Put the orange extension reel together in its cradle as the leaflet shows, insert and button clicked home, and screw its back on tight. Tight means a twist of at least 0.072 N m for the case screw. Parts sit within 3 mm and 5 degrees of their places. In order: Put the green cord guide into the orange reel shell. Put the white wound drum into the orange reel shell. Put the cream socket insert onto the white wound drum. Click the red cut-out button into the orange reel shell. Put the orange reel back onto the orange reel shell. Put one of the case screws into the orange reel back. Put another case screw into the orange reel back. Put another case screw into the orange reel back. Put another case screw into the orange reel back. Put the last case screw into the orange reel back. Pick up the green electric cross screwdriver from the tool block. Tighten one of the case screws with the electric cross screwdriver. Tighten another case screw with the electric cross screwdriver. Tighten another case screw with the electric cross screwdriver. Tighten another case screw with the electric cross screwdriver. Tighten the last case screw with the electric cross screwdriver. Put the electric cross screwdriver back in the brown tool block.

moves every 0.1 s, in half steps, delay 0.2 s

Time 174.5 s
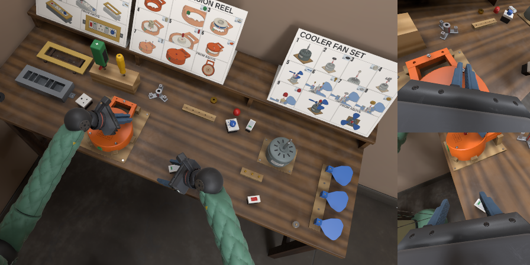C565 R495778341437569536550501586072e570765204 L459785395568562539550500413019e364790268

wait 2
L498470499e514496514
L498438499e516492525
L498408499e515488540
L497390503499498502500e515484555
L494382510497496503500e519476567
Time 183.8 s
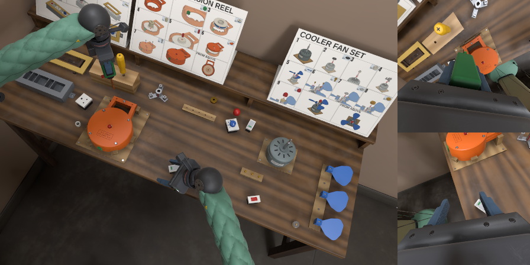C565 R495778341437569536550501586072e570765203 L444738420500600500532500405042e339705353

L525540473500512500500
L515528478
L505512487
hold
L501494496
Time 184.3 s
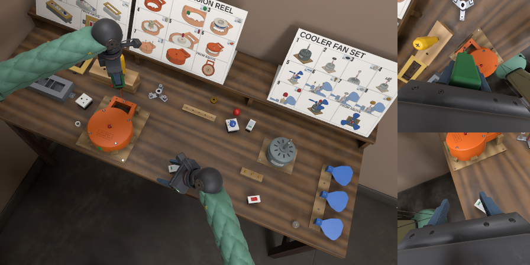C565 R495778341437569536550501586072e570765203 L450747415500600500521500402042e341709352

hold
hold
hold
L503500499
L504508500501498498500
L503512499
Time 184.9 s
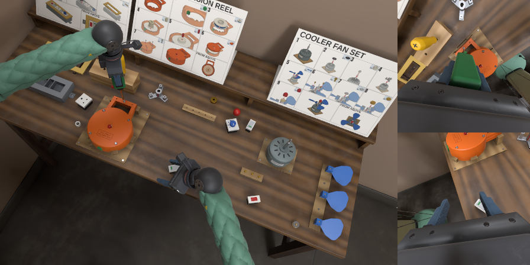C565 R495778341437569536550501586072e570765203 L450747415500600500522500402042e342709352

L501510498
L501508498
L501510498
L501510498
hold
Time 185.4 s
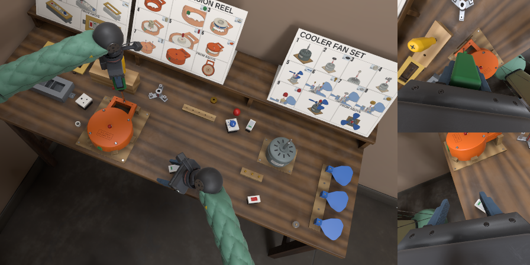C565 R495778341437569536550500586072e570765203 L451749415500600500522500403042e342710351

hold
L501512498
hold
hold
hold
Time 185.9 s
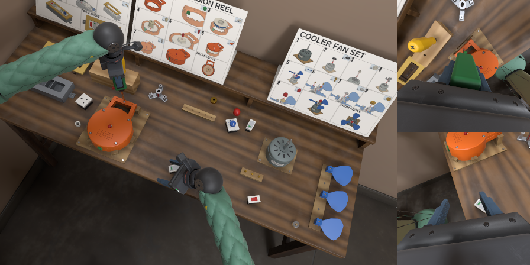C565 R495778341437569536550501586072e570765204 L451750415500600500522500403042e342710352

hold
hold
hold
hold
hold
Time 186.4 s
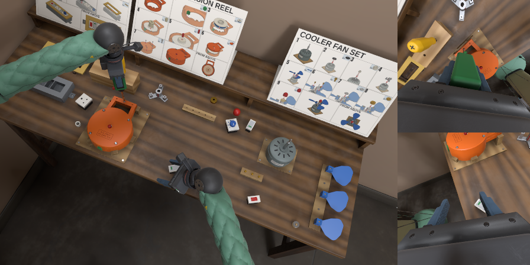C565 R495778341437569536550501586072e570765204 L451750415500600500522500403042e342710352

hold
L499510497
hold
L501510498
hold
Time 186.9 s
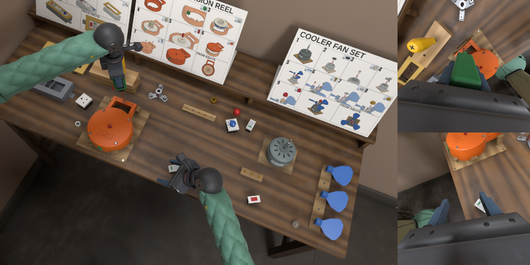C565 R495778341437569536550501586072e570765204 L451750415500600500522500403042e342710351

L501510496
hold
L499510497
L499510497
hold
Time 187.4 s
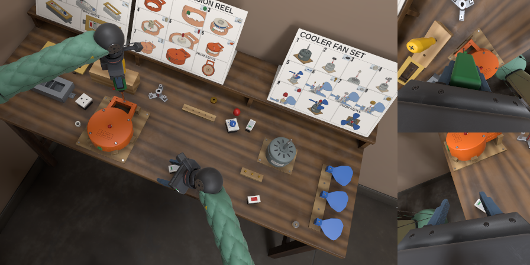C565 R495778341437569536550501586072e570765204 L451750415500600500522500403042e342710352

hold
hold
hold
hold
hold
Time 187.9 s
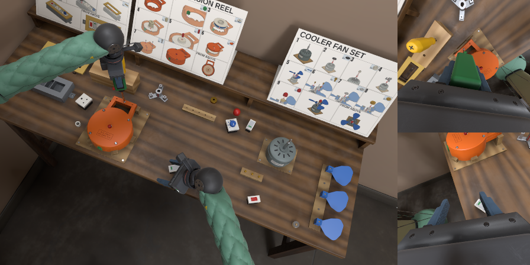C565 R495778341437569536550501586072e570765204 L451750415500600500522500403042e342711351

hold
hold
hold
hold
hold
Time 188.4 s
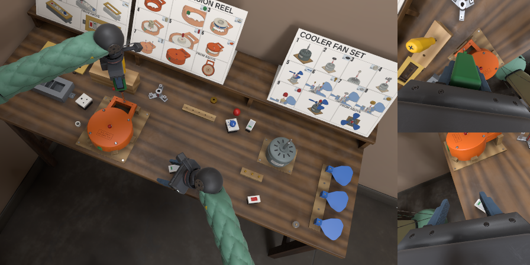C565 R495778341437569536550501586072e570765204 L451751415500600500523500403042e342711351

hold
hold
hold
hold
hold
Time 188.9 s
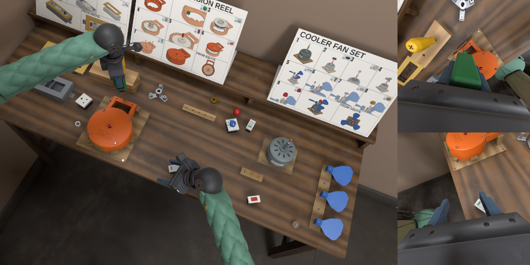C565 R495778341437569536550501586072e570765204 L451751415500600499524499403042e342711351

L499506497502502501500
L499504497502500501500
L499500497500498500500
L499494497500496500500
L494476493
